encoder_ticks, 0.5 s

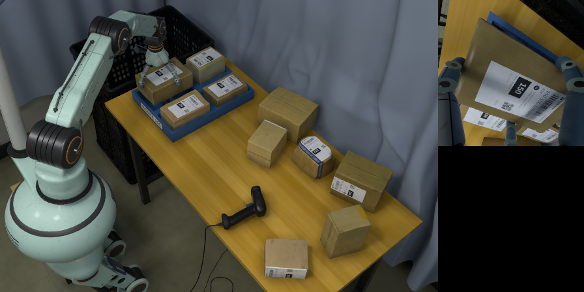R joints -34 61 61 -4 55 36, 528 372 133, -1 -1 -100, 100 1 -1, 142, tips 0 -83 145, 74 42 144, -74 42 145. Torso joints 306. Base. Camera -182 -999 1467, 39 53 -76, 80 -60 -1
1657,2739,2737,2003,2669,2460,142,0,-83,145,74,42,144,-74,42,145,306,0,0,2048

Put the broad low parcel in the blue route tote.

1658,2736,2747,2002,2657,2460,138,1,-71,149,56,34,150,-56,35,151,306,0,0,2048
